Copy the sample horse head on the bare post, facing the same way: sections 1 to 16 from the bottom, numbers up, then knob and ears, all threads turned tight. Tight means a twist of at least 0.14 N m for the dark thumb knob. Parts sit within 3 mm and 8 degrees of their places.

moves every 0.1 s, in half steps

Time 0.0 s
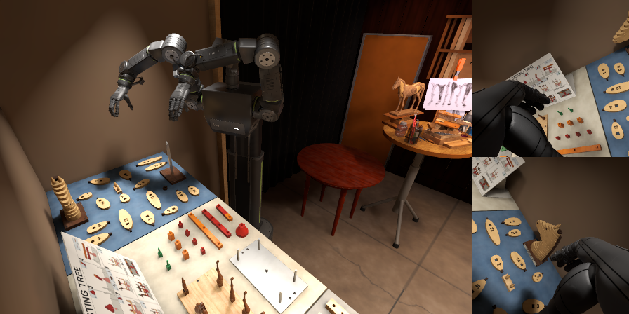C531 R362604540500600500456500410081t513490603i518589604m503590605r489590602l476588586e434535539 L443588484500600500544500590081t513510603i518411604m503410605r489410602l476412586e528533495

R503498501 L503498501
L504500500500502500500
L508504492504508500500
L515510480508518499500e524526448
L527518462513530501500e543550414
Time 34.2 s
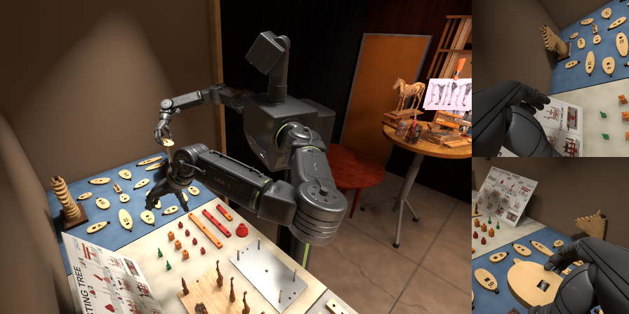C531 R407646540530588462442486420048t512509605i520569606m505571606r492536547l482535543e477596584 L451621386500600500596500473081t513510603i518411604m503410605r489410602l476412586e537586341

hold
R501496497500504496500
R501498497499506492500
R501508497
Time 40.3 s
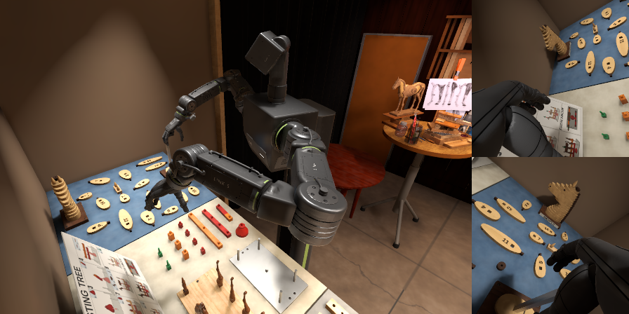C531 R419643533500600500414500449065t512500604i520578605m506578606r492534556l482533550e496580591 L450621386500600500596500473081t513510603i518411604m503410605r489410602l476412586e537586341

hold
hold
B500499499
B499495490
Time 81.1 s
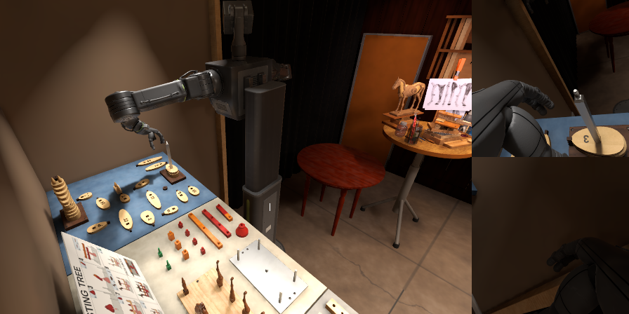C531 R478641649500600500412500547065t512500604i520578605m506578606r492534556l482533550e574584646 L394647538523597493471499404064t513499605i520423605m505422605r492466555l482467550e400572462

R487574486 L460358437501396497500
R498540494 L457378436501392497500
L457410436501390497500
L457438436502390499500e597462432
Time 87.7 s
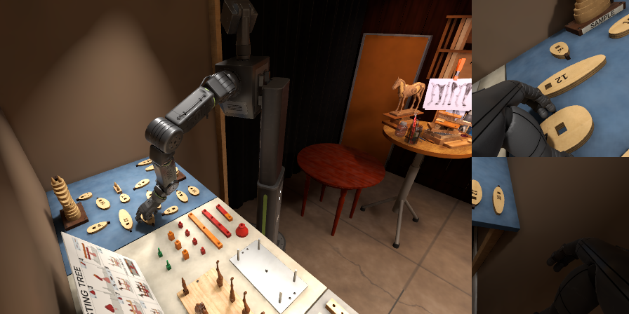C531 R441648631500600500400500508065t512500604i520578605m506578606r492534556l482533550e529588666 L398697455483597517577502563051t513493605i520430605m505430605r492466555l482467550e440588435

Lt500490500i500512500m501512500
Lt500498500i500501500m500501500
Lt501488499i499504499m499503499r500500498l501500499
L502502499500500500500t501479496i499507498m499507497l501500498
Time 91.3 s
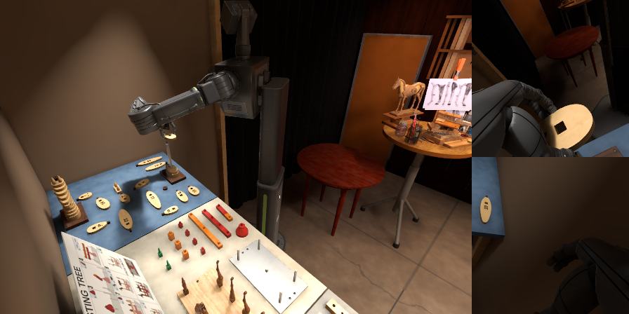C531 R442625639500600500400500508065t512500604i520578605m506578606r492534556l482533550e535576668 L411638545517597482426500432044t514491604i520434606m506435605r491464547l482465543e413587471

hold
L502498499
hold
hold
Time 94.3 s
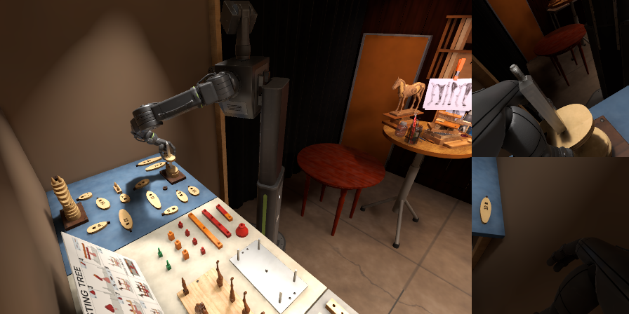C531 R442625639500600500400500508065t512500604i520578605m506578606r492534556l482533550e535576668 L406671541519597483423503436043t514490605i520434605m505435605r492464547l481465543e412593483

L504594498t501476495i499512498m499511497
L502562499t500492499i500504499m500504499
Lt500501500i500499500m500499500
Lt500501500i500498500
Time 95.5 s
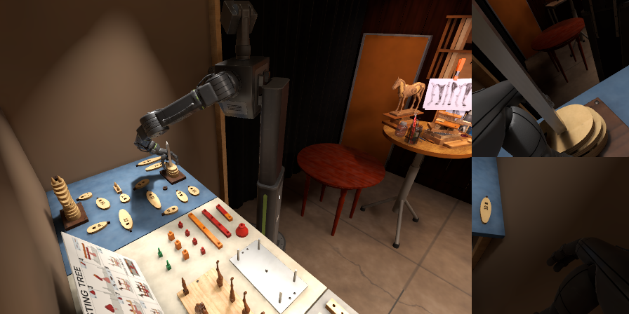C531 R442625639500600500400500508065t512500604i520578605m506578606r492534556l482533550e535576668 L406684541518597483423503436060t513497605i520425605m505425605r492466553l482467548e415601488

Lt500499500r500501503l500500501
Ll500500501
Lr500500501
Ll501500501
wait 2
L494478507t500501500i500499500m500499500l500501501e492484508
L487460516498500501500
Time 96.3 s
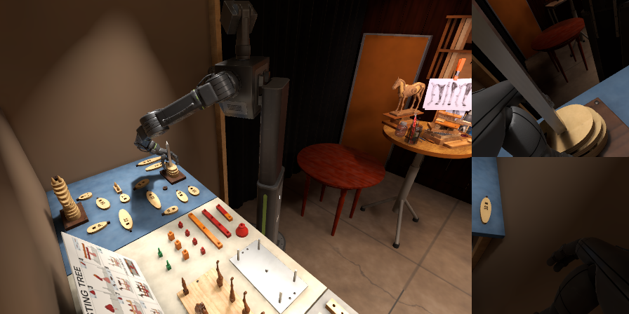C531 R442625639500600500400500508065t512500604i520578605m506578606r492534556l482533550e535576668 L406684541518597483423503436059t513497604i520425605m505425605r492466555l482467550e415600488

L474450524497494503500
L467456525497484503500
L457472506497462503500
L451486482499438503500
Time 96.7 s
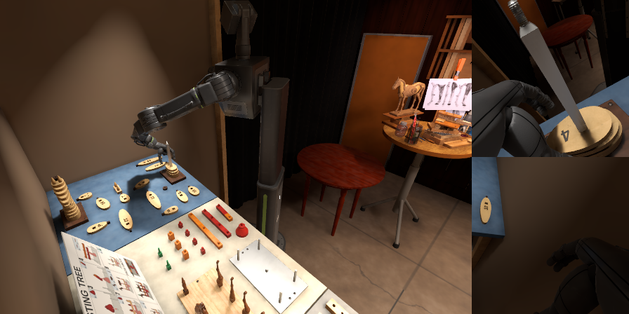C531 R442625639500600500400500508065t512500604i520578605m506578606r492534556l482533550e535576668 L401677545518597482429500430061t513497605i520424605m505424605r492466555l482467550e413596489

L445494458500416500500e509488420
L442498447502402499500e513488405
L440500441502394499500
L440500441500392500500
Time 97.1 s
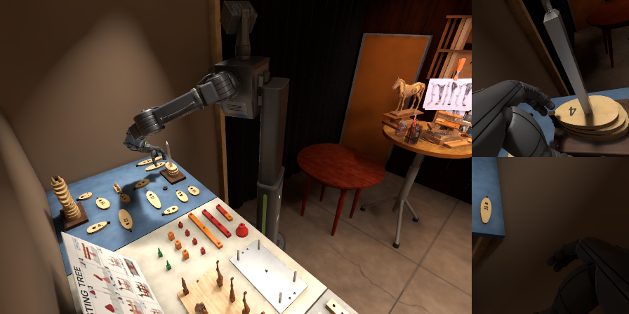C531 R442625639500600500400500508065t512500604i520578605m506578606r492534556l482533550e535576668 L392676538524597493471500404061t513497604i520424605m505424605r492466555l482467550e415594475

L438500442501392502500
L439498444501392502500e525476422
L441498443501392502500e518468436
L442500442500392500500
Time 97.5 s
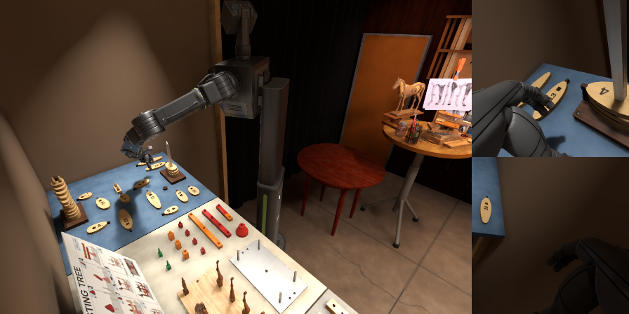C531 R442625639500600500400500508065t512500604i520578605m506578606r492534556l482533550e535576668 L382676530524597507531500405061t513497604i520424605m505424605r492466555l482467550e419591462

L447504447500398500500
L452512453501408502500
L460540463501426502500
L470570471501446502500
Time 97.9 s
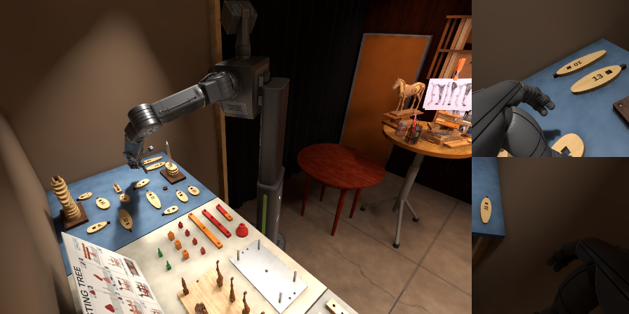C531 R442625639500600500400500508065t512500604i520578605m506578606r492534556l482533550e535576668 L373678522517597518575500434061t513497604i520424605m505424605r492466555l482467550e417583460

L481590482501466502500
L491590489499480503500
L499566494
L502536495
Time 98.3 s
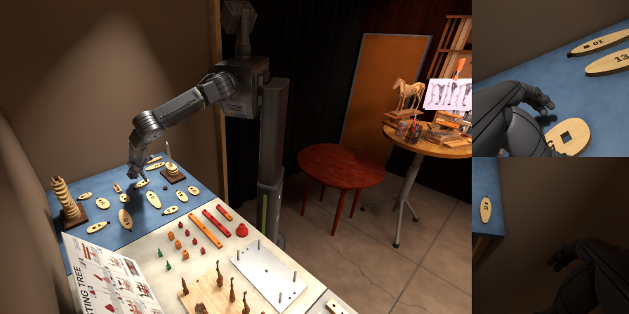C531 R442625639500600500400500508065t512500604i520578605m506578606r492534556l482533550e535576668 L370692520514597521584500446061t513497604i520424605m505424605r492466555l482467550e419594464

L503514497
hold
L502500499500500500500
hold
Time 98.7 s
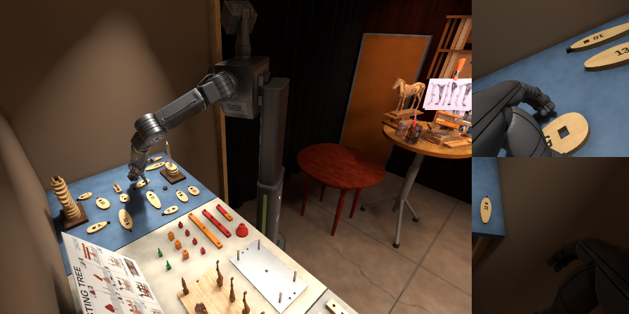C531 R442625639500600500400500508065t512500604i520578605m506578606r492534556l482533550e535576668 L370694520513597521585500447061t513497604i520424605m505424605r492466555l482467550e419595465

hold
hold
L503516501502500504500t500494500i500506500m500506500
L504530498505500507500t500489500i500511500m500511500
L505530496t500488500i500512500m500512500
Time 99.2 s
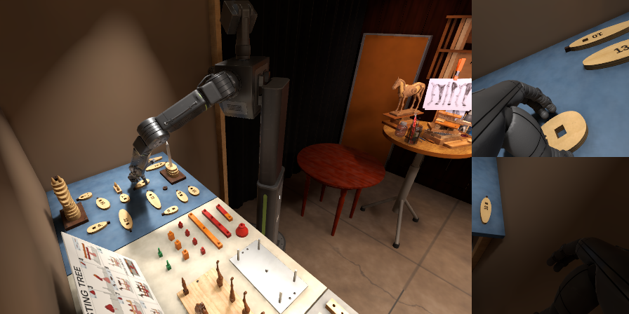C531 R442625639500600500400500508065t512500604i520578605m506578606r492534556l482533550e535576668 L370697520512597522584502446046t513491605i520432605m505432605r492466555l482467550e421599464

Lt500489500i500512500m500512500
L502506495t499500500i500501500m500505500
Lt500492499i499503499m499503499r500500499l500500499
Lt501483497i498507499m499506498r500500497l501500498
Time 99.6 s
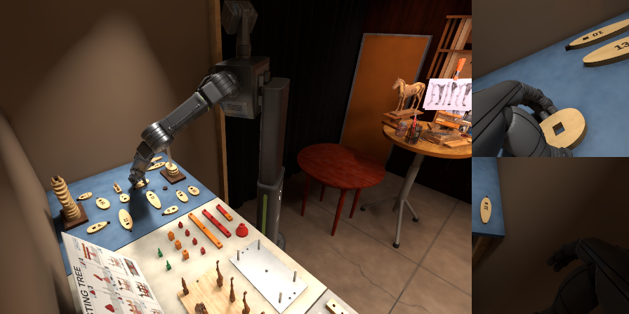C531 R443625639500600500400500508065t512500604i520578605m506578606r492534556l482533550e535576668 L370697520510597523584504446042t513489605i520434605m506435605r492466555l482467550e424603463

Lt502476495i499510498m499509497
Ll501500498
Lt501476495i499513498m500511497r500500498l501500498
L501484502497500499500t501481496i499511498m500509498r500500498
L502454504497500497500t500484498i499509499m500508499r500500498l500500498
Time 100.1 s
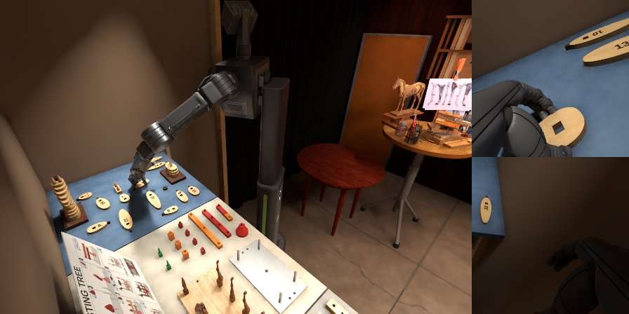C531 R442625639500600500400500508065t512500604i520578605m506578606r492534556l482533550e535576668 L370697520511597522584503446040t513487604i520435605m506436605r492466552l483467547e424603463

L502410504496504495500t500488498i499507499m499506499r500500498l500500498
L506370499496510495500r500500498
L519344503497522497500t501488499r500500498l500499498
L535332511498540496500t501489499m500505499r500499498e501372447
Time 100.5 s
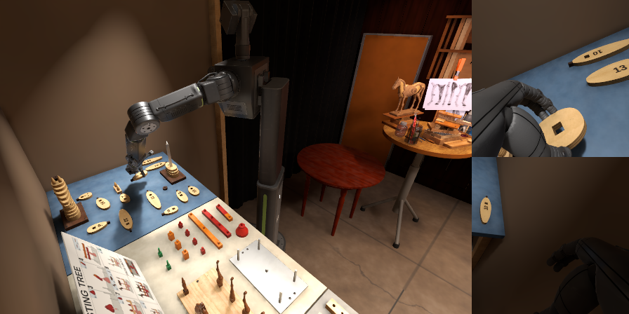C531 R442625639500600500400500508065t512500604i520578605m506578606r492534556l482533550e535576668 L371680521513597520582501442041t513488604i520435605m505436605r492467549l482467545e415581463

L552332525499560498500i500506500e527420427
L562334537501578497500t500490499l500499499e542464421
L568344542499592498500m500504500r499499499
L574360544499602498500m500504499
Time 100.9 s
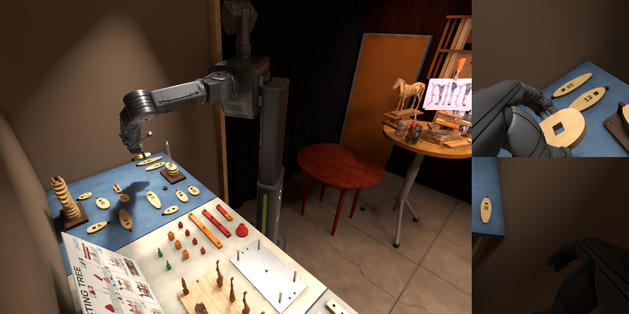C531 R443625639500600500400500508065t512500604i520578605m506578606r492534556l482533550e535576668 L379655526520597513555500417041t512489605i520435606m505435605r492465548l482466543e420570452

R500500500 L580388550499608498500i499505499l500499500
L584418553501610497500r500499500e479496533
L585448555501610497500e464498559
L585472555501610497500e460506574
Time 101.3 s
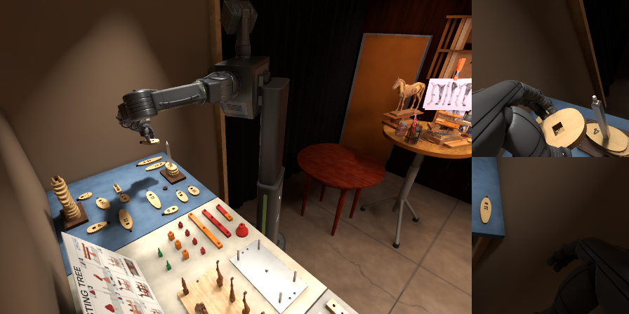C531 R442625639500600500400500508065t512500604i520578605m506578606r492534556l482533550e535576668 L392640534523597499499499400041t512489605i520435605m505435605r491464547l482465543e418569455

L586486552501610497500e455508592
L586494552501610497500e459508596
L580496548501602497500e462500599
Re498500501 L568496541501586497500e471498593
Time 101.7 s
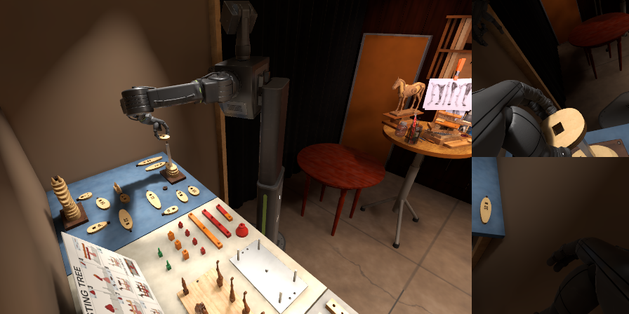C531 R442625639500600500400500508065t512500604i520578605m506578606r492534556l482533550e535577668 L405638542519597486442500418041t512489605i520435605m505435605r491464548l482465543e411570469

L549498529502560499500t502491499
L528498514500534500500
Lt501493500i500504500m500502500
Lr500500501l500501501
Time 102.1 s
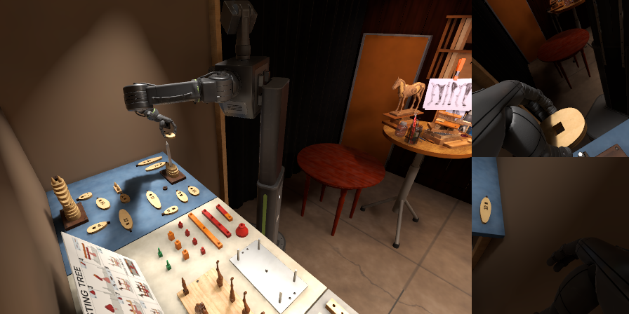C531 R442625639500600500400500508065t512500604i520578605m506578606r492534556l482533550e535576668 L411638546515597481423500436041t513489605i520435605m505436605r491464548l482465543e409569477

hold
Lt500493499m500503499r500501502
L500500496501500497500t500491499i499505499m500504499l501500501
L486506478503502497500t501484497i499508498m500507498
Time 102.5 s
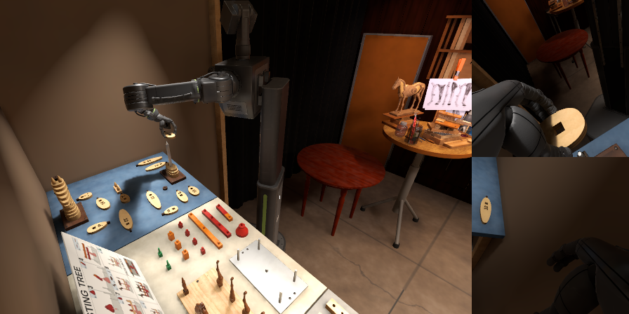C531 R442625639500600500400500508065t512500604i520578605m506578606r492534556l482533550e535576668 L411638546515597481423500437041t513489605i520435606m505435605r492465549l482466544e409569477

L474512459504504494500t502478495i499511498m500510497r500499499
L474522459505504496500i499511498l500500499
L484530472503504497500i499512498r500499498
L495534489
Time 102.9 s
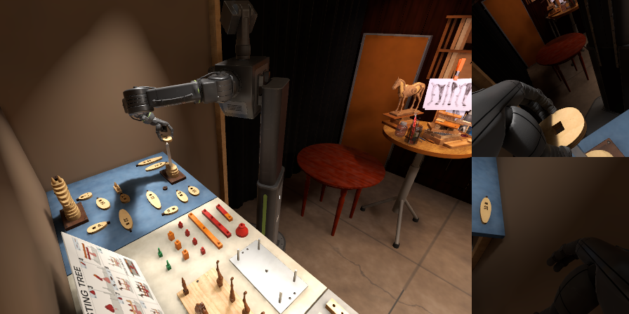C531 R442625639500600500400500508065t512500604i520578605m506578606r492534556l482533550e535576668 L407641540518597483421504438040t513488604i520435605m506436605r492464548l482466544e410572475

L501534497l500499499
L502534499
L502532499e496512517
Le499506509
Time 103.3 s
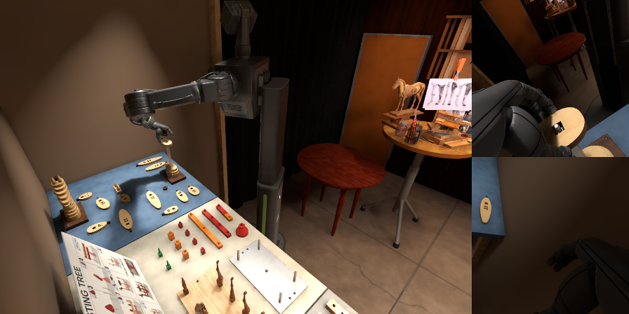C531 R442625639500600500400500508065t512500604i520578605m506578606r492534556l482533550e535576668 L407647540518597483421504439040t513488604i520435605m506436605r492464548l482465543e410575476

L501510497
hold
hold
hold
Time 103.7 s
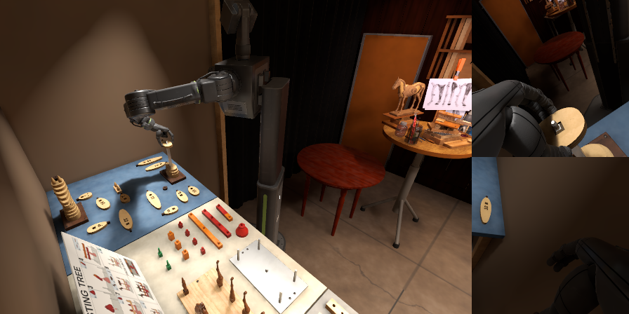C531 R442625639500600500400500508065t512500604i520578605m506578606r492534556l482533550e535576668 L407648540518597483421504439040t513488604i520435605m506436605r492464548l482465543e410576477

L502528499
L502558499
L502590499
L502604499t501477495r500500499e503556538
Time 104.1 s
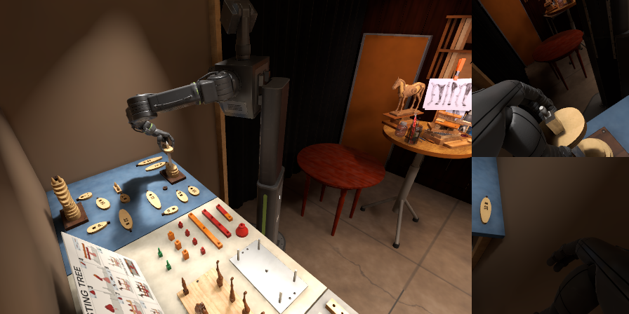C531 R442625639500600500400500508065t512500604i520578605m506578606r492534556l482533550e535576668 L407658540518597483421504439040t513488604i520435605m506436605r492464548l482465543e410580479

L504612498t501474494i498514498m499511497
L504612498t502472493i498515498m499513497
L504602498t502470492i498516497m499514496
L504586498t502477495i499512498m500510497
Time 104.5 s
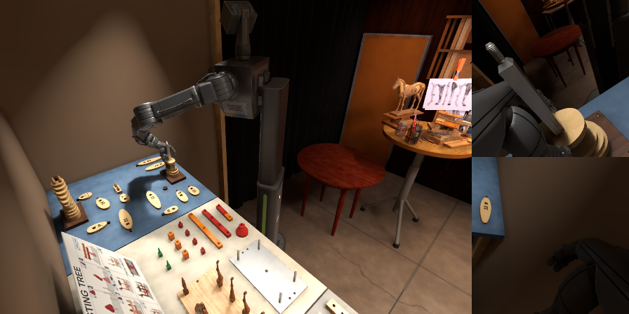C531 R442625639500600500400500508065t512500604i520578605m506578606r492534556l482533550e535576668 L407676540518597483421504439039t513488604i520435606m505436605r492464547l482465543e411591485

L502556499t500492499i500504499m500503499
L502528499t500501500i500499500m500499500
Lt500501500i500498500m500498500
Lt500501500i500498500m500498500
Lt500501500i500497500m500497500
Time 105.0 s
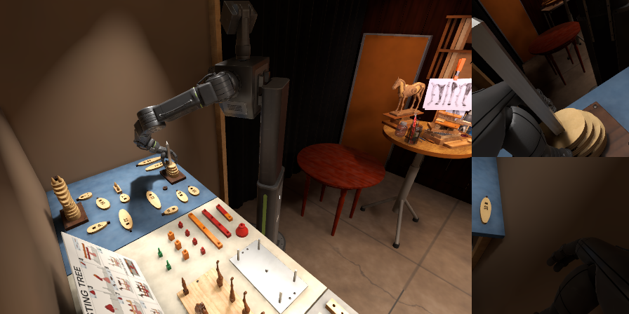C531 R442625639500600500400500508065t512500604i520578605m506578606r492534556l482533550e535576668 L407681540518597483421504439044t513491604i520433606m505434605r492464547l482465543e413596488

Lt500505500i500495500m500494500r500501501l500501501
Lt500506500i500494500m500493500r500502503l500500502
Lt500504500r500501505l500501503
Lt500501500r500501504l501502503
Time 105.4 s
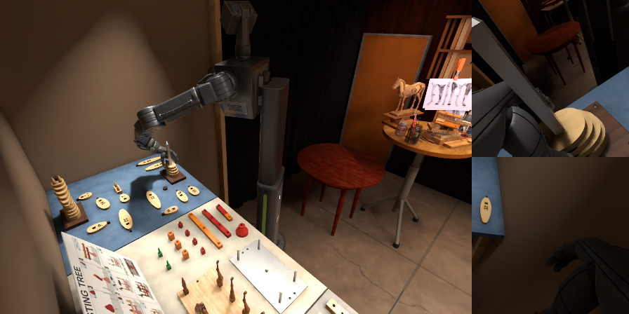C531 R442625639500600500400500508065t512500604i520578605m506578606r492534556l482533550e535576668 L407681540518597483421504439056t513496604i520427606m505428605r492466550l481465545e413595488

Ll501502504
Lt500499500r500500502
Lr500500502l500500503
hold
Lr500500502
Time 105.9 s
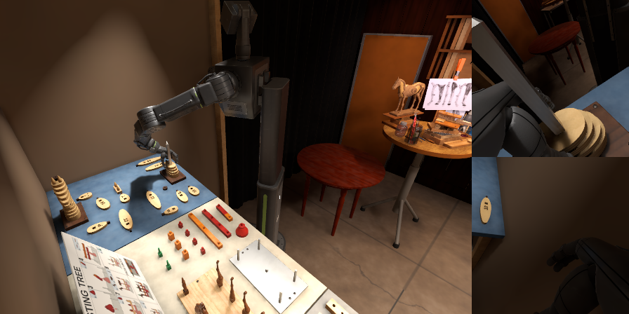C531 R442625639500600500400500508065t512500604i520578605m506578606r492534556l482533550e535576668 L407681540518597483421504439056t513495604i520427605m505427605r492466554l482467550e413595488

hold
hold
L495480504498500501500
L488458514499500503500e489472509
L477438527498500505500
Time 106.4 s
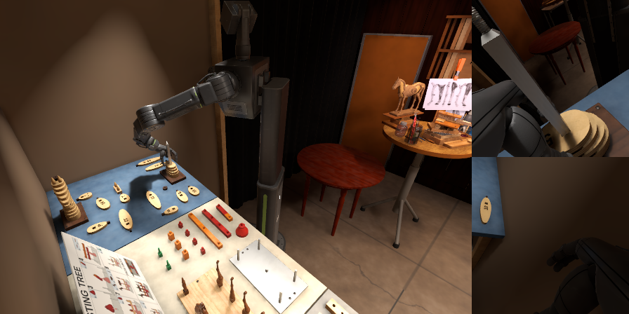C531 R442625639500600500400500508065t512500604i520578605m506578606r492534556l482533550e535576668 L405678542517597482421503439056t513495604i520427605m505427605r492466555l482467550e412594488

L470426537499500507500
L474402535504500509500
L479376527512498512500e481426471
L486354517517500514500e486414447
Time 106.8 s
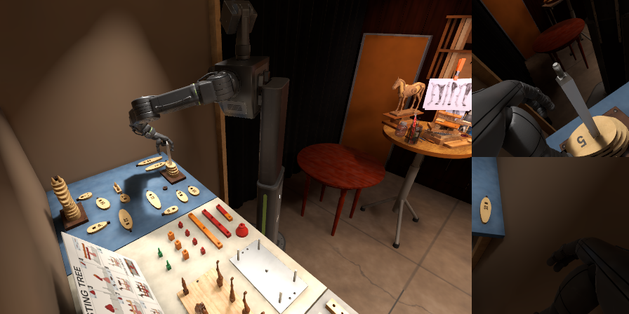C531 R442625639500600500400500508065t512500604i520578605m506578606r492534556l482533550e535576668 L401661548511598485421500439056t513495604i520427605m505427605r492466555l482467550e409585488

L488344514519500514500e490412448
L490340513519500514500e498418449
L488342514518500512500e501424458
L490364513516500511500e502440469
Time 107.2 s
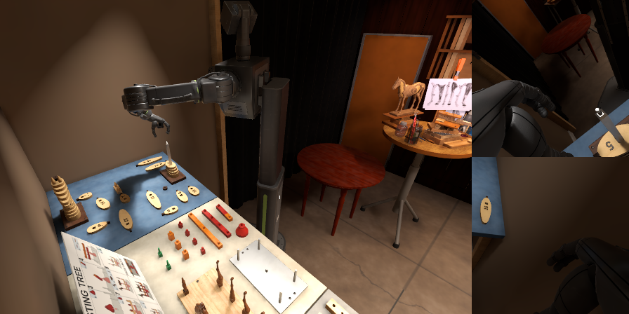C531 R442625639500600500400500508065t512500604i520578605m506578606r492534556l482533550e535576668 L398636550503600496421500438056t513495604i520427605m505427605r492466555l482467550e409571479

L493392509512500508500e504454479
L498434505e502472490
hold
hold
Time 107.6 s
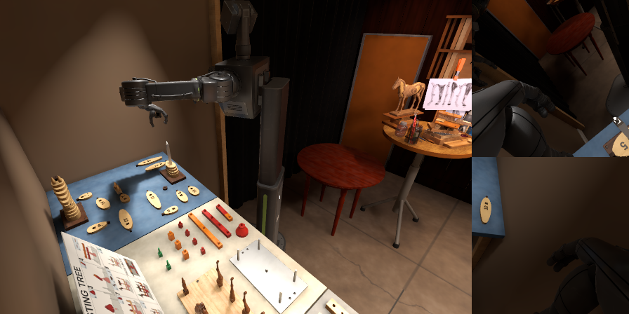C531 R442625639500600500400500508065t512500604i520578605m506578606r492534556l482533550e535576668 L397625552500600500421500438056t513495604i520427605m505427605r492466555l482467550e409564476

hold
hold
B500500501
B498502509
B493505525
